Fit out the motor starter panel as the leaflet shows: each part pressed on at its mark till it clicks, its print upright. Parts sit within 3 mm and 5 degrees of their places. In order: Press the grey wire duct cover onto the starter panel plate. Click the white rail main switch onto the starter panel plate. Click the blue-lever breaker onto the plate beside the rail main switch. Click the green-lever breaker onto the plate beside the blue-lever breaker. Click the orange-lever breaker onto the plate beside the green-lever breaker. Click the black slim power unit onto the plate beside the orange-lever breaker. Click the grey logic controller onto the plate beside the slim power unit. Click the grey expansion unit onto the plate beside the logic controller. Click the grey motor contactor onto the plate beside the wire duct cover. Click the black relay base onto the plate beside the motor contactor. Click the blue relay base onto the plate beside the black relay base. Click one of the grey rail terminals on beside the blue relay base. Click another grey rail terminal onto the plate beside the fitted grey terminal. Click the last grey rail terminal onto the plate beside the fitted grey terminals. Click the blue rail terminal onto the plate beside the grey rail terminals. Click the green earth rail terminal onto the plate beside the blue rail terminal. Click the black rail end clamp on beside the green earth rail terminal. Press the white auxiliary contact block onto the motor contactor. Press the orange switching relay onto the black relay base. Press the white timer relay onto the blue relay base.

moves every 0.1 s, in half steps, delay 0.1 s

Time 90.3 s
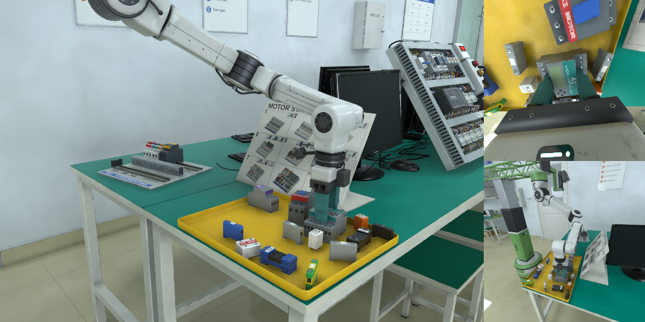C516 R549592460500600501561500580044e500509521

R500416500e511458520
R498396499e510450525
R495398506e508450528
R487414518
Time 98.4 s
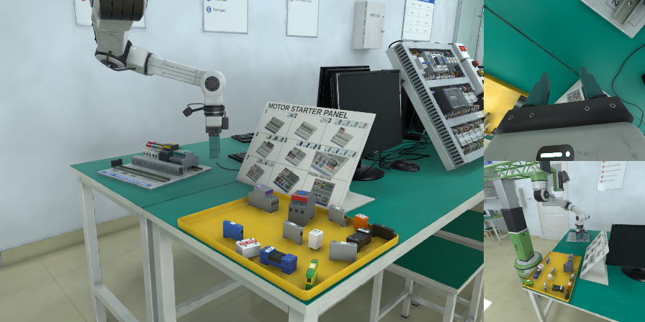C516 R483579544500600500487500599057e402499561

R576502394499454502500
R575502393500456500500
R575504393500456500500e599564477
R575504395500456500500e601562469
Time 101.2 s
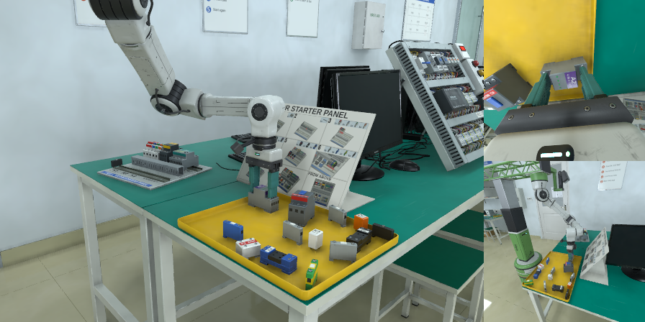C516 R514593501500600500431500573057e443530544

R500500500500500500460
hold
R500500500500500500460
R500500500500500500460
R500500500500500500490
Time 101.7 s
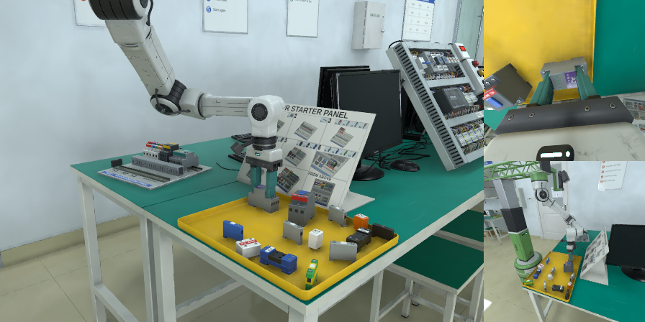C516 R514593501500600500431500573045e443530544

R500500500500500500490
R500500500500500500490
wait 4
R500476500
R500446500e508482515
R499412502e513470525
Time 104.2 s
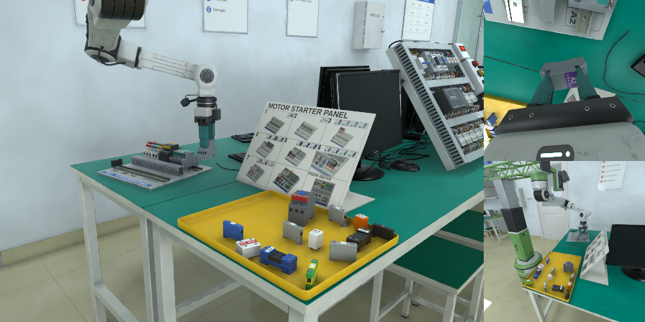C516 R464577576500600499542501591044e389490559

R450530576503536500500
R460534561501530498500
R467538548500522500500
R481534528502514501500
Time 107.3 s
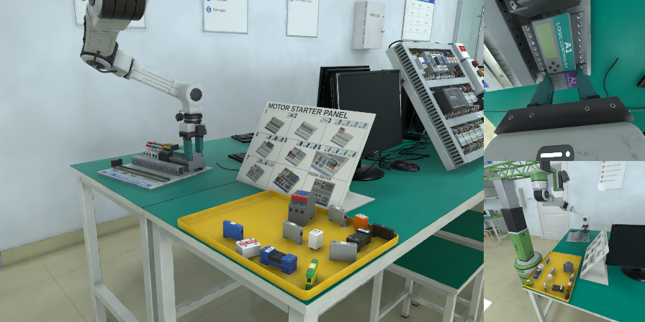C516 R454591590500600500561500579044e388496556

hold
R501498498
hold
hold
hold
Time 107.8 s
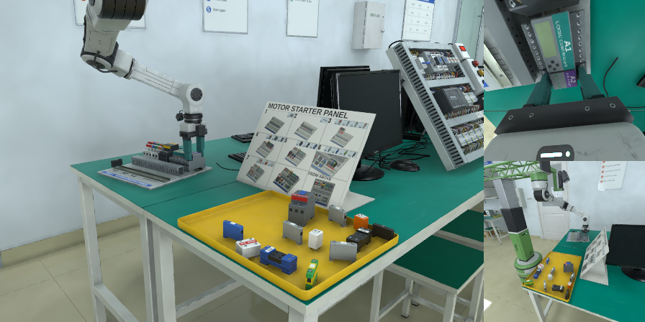C516 R455591590500600500561500579053e388496556

hold
R501478498
R503452497
R509424487e485452508
R521408470500498500504e488444511
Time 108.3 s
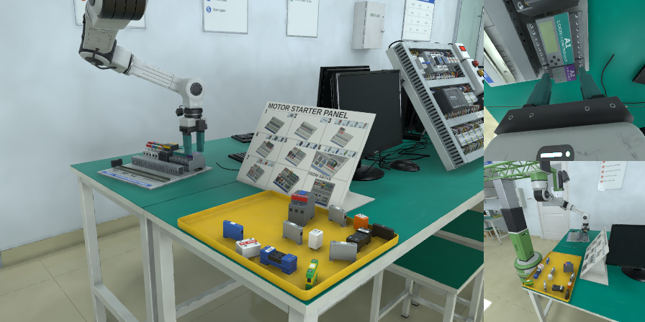C516 R456582589500600500561500580053e386490557

R540414445e499452513
R557432425500498500500e515468516
R567458410500496500500e533484520
R571476403
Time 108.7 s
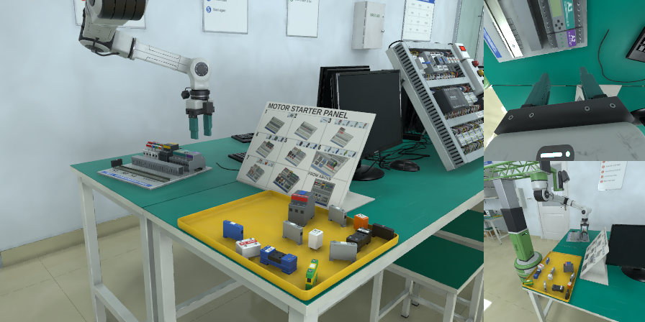C516 R466567574500600501559499581057e389483561

R575492398497496500500
R577504400
R575510398500496500500
R574510400500496500500e591528518
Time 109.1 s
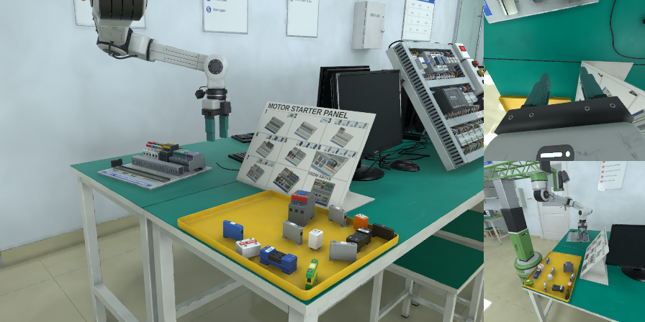C516 R482567553500600500557500582057e403488565

R574510400500496500500
R574510400500496500500
R574510400
R574510400500496500500
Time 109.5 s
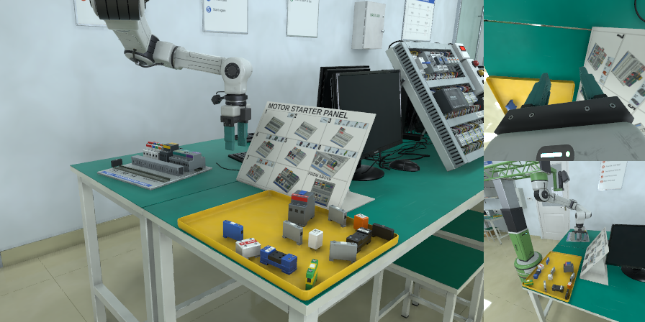C516 R498569532500600500555500584057e425495567

R574510400e615536483
R574512400498496499500e617532475
R575510401
R575510401500496500500
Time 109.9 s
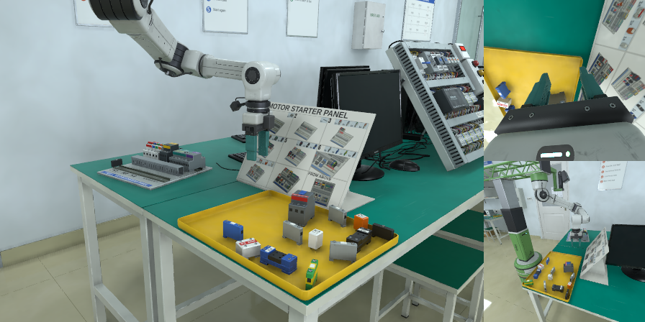C516 R514572511500600500552500585057e449503562

R574512400500496500500
R571514400
R565516410500498500500e591520441
R557516422500496500500e577512445
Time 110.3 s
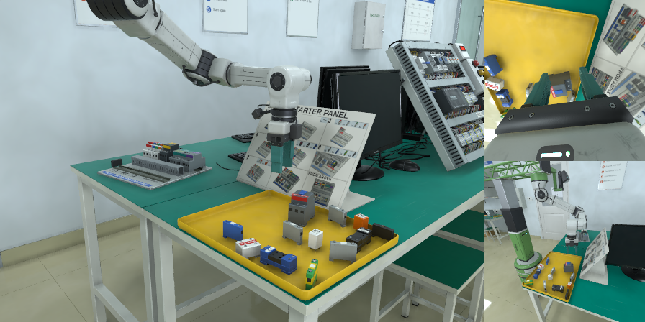C516 R529575491499600500550500587057e472509550

R547518437e560510452
R539520449500498497500
R525520468
R513516485
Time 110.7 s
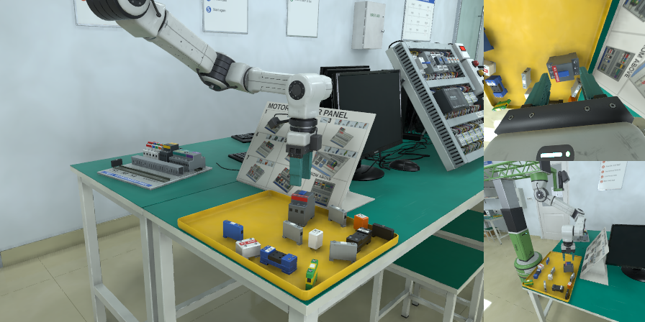C516 R537579480500600500548500587057e482511541

R504508495
hold
hold
hold
hold
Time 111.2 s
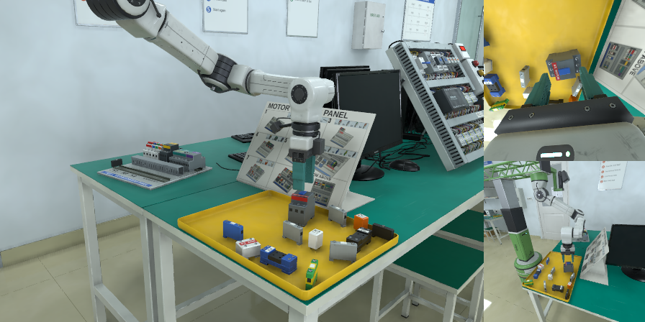C516 R538580480500600500549500587057e482512540

R500500500
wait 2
R497512500
R497526500
R499536502
R500538500
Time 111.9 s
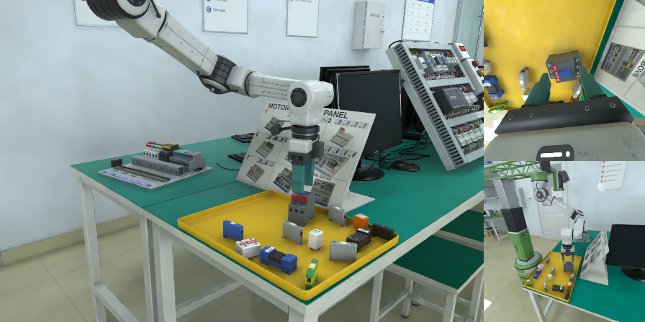C516 R538584480500600500549500587057e481514539

R498530499
R500518500
R502508501500500500500
hold
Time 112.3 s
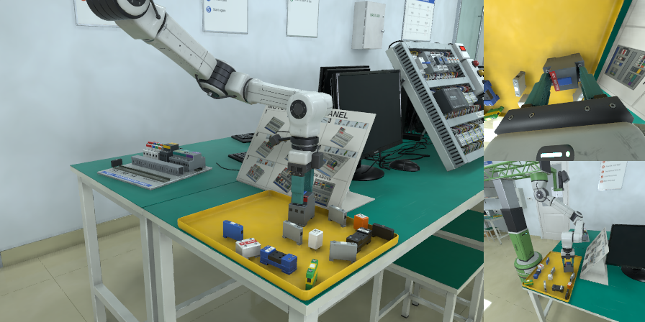C516 R538590480500600500549500587057e481516538

hold
R500498500500500500460
R500500500500500500460
R500500500500500500460
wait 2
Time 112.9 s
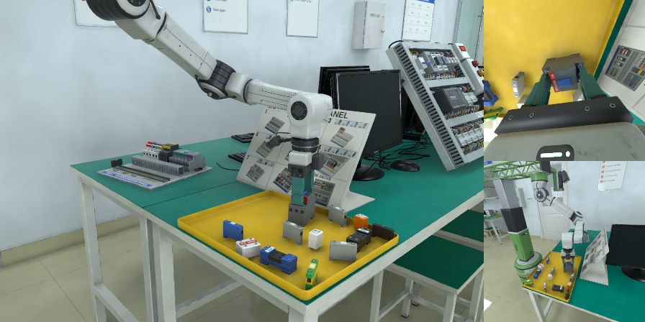C516 R538590480500600500549500587053e481516538

R500500500500500500460
R500500500500500500460
R500500500500500500490
R500500500500500500490
R500500500500500500490
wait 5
R489480506
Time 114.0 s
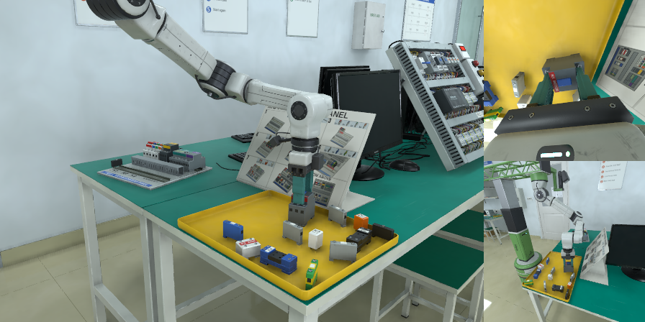C516 R538590480500600500549500587045e481516538

R477462517
R450454539500502500500e458476551
R422462559e428476567
R402474574500502500500e403478572
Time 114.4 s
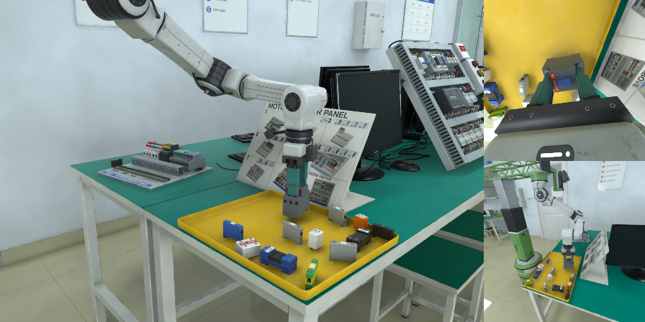C516 R528582487500600500549500587045e472513547

R395484576500504500500e389478567
R393490577e381474561
R392492579500502503500e378470553
R394496580500502503500e371464545
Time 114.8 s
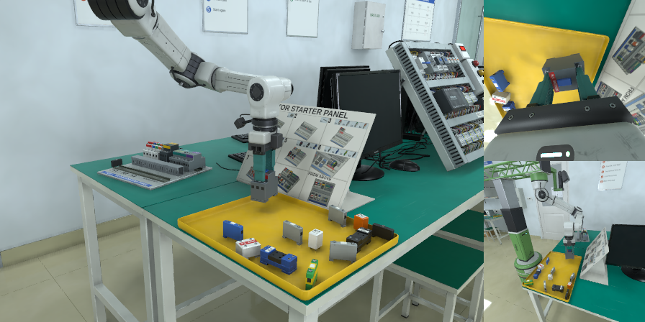C516 R509580501501600500551499586045e447507560

R392496579499504502500e366456535
R392496579e364448525
R392496579500502500500e366442514
R395496578502504501500
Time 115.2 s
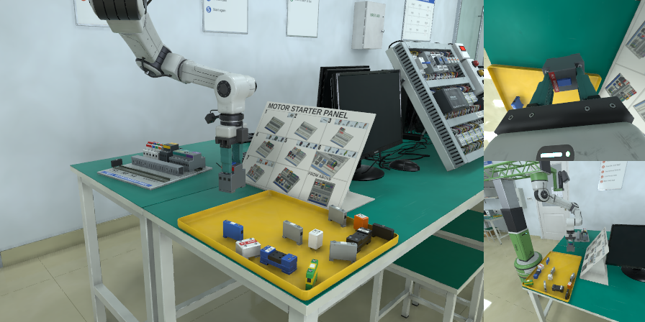C516 R486580518501600500553500585045e418497566

R395496578
R395496578500502500500
R395496578500502500500e371448462
R395496578e374458449
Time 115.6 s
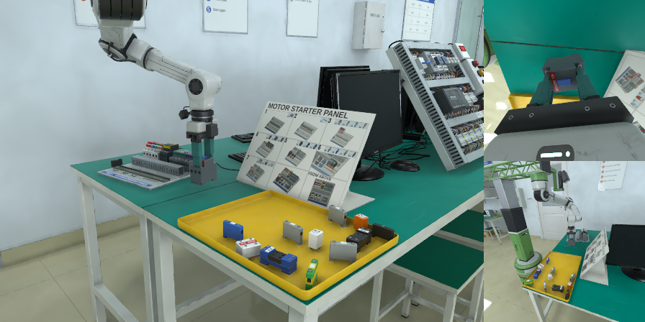C516 R461580536500600500555500584045e391484561

R395496578502504501500e387458444
R395496578e396472434
R395496578500504500500e410468435
R394496580
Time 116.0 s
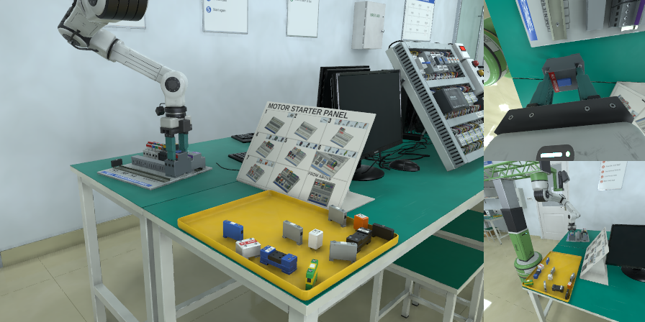C516 R441579551500600500556500583045e368477548

R395494581502502501500
R395496578502502501500
R395496578502504501500
R395498578500504500500
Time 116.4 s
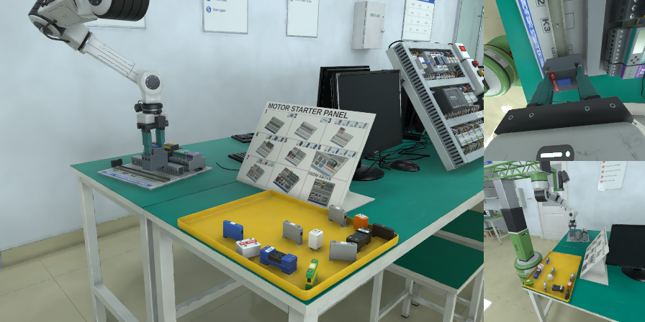C516 R419579567500600500558500582045e358470538

R398498578
R403500572502502501500
R412504564502504501500e491510486
R427510553e495518490
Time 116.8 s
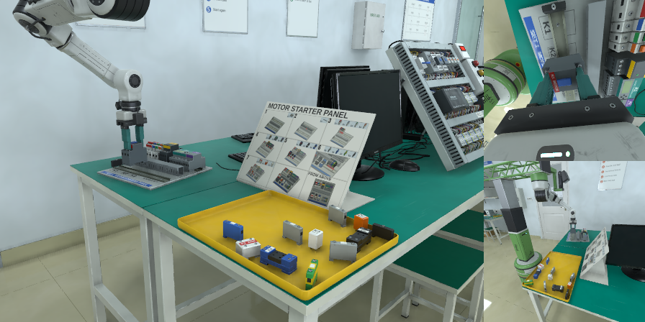C516 R398579583500600500559500580045e354472533

R442512542e500524497
R465514525e500516497
R484514512e503514503
R496508505e503510503
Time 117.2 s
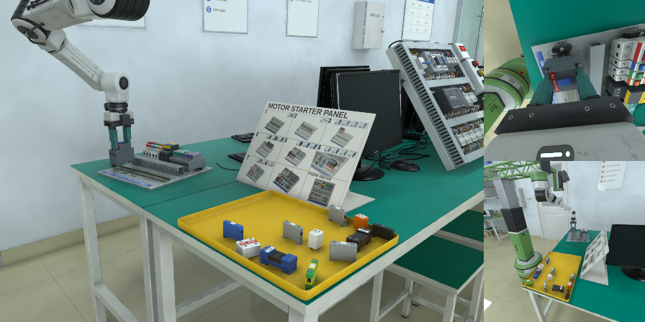C516 R387582591500600500560500580045e354476532

R499500502e500502500
Re500500500
hold
R500498500
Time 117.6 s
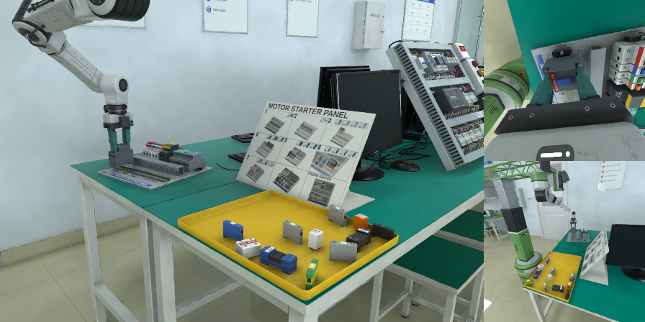C516 R387583591499600500560500580045e354476532

hold
hold
hold
R499504502500502497500
R496510505
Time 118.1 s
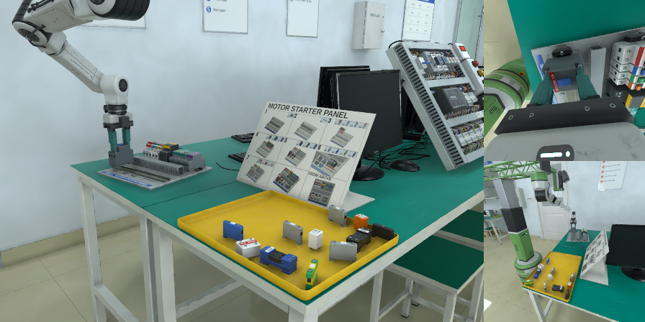C516 R387583591500600500560500580045e354477532

R496514505
R499512502e505504507
R500514500
R500516500
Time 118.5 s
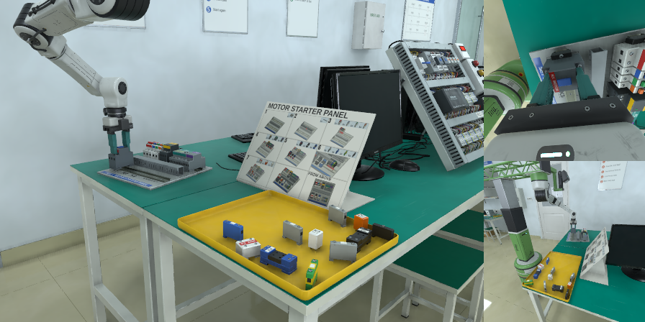C516 R386587592501600500561500579045e355479533

R501516498
R501520498
R501522498
hold
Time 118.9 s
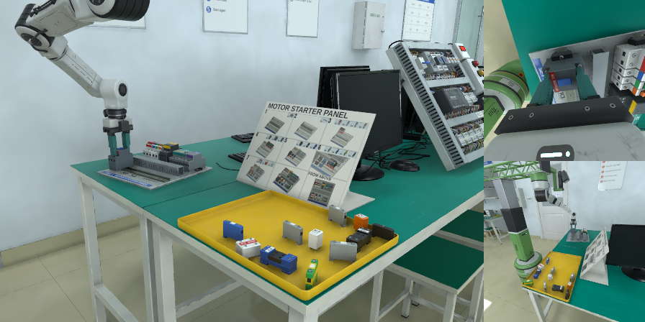C516 R386587592500600500561500579045e355480533

R501512498
R501504498
R501498498
R501494498
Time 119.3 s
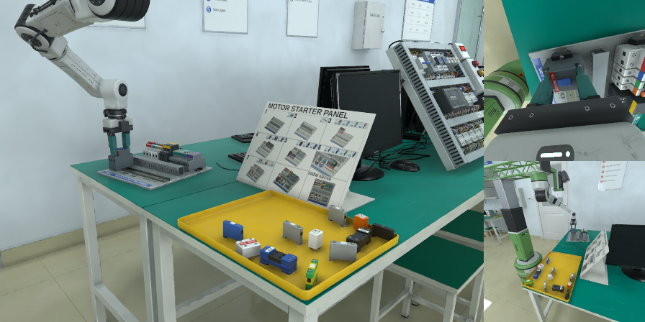C516 R386587592500600500561500579045e355480533

R501492498
hold
hold
R501496498500500500510
R501500498500500500508
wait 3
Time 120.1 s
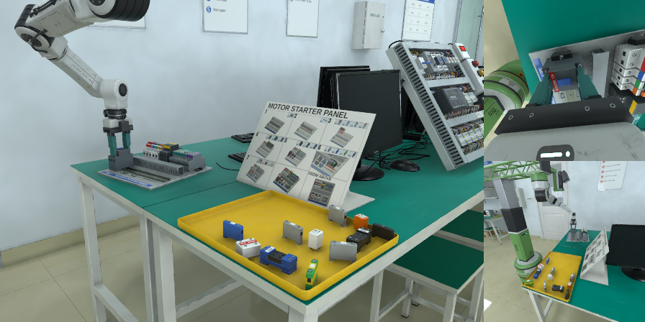C516 R386588592500600500561500579055e355480533

hold
hold
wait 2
R500476500
R503450497e490458494
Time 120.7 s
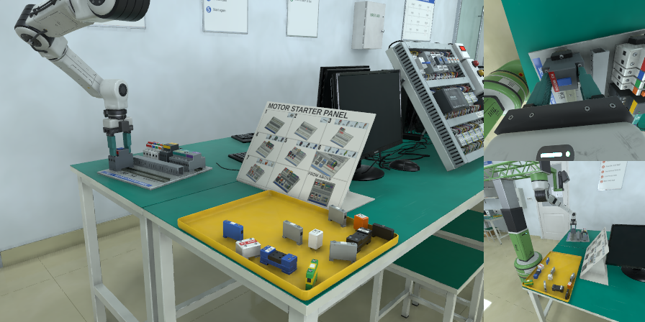C516 R386584591500600500561500579053e355479533

R515420486e485438490
R534406474500500500534e486424488
R556414453
R576434436e498434496
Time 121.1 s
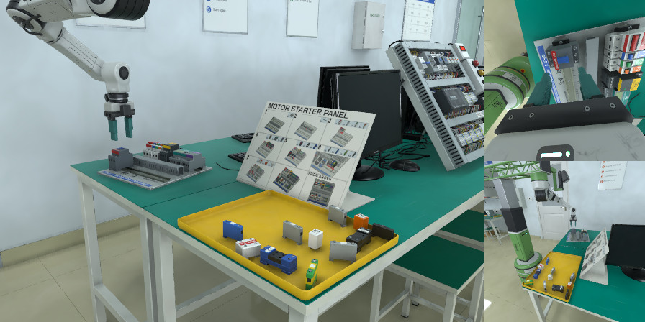C516 R395567584500600500561500579053e352464530

R591460423e506454505
R598478418498502499500e517468520
R599496416
R599506416
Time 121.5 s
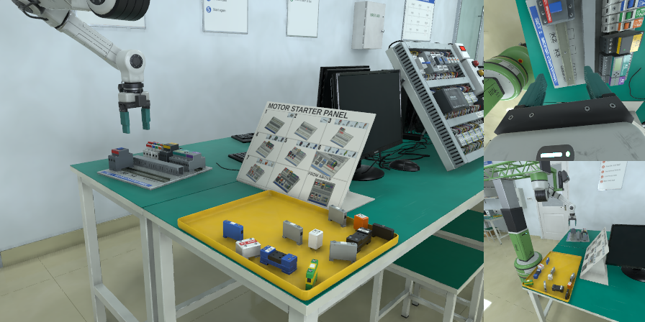C516 R413563570500600500562499579082e355457534

R599510416
R601510418
R599510416
R599510416500502500500e555566553
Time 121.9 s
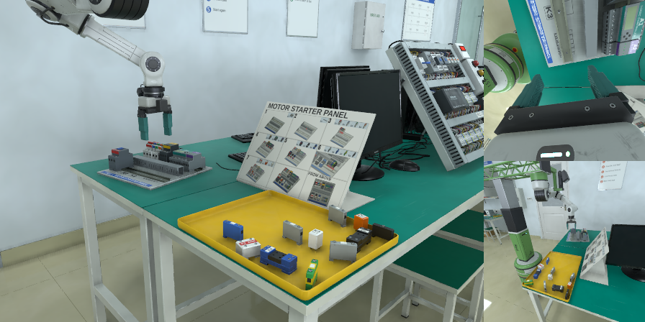C516 R434565552501600500562500579087e364463544

R599510416e563582552
R599510416e581582557
R599510416e601580558
R599510416
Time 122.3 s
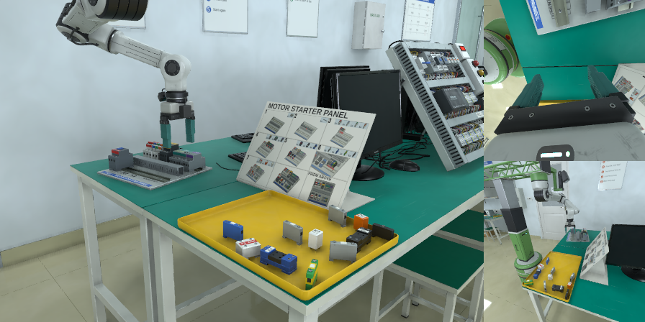C516 R455567535500600500562500578087e380480556

R599510416500502500500
R599512416
R599510416
R598510418
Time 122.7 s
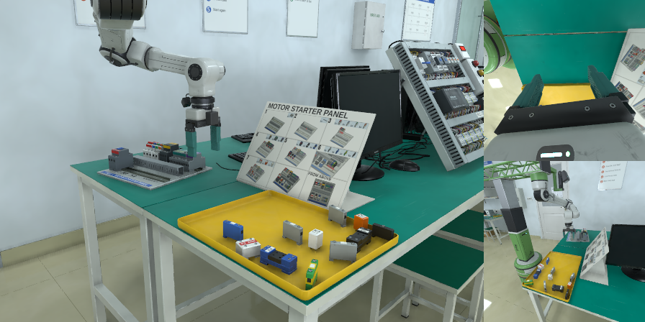C516 R479570515500600500563500578087e409497564

R598510418
R599512416500502500500e655544486
R599512416e653534474
R599510416e639536459
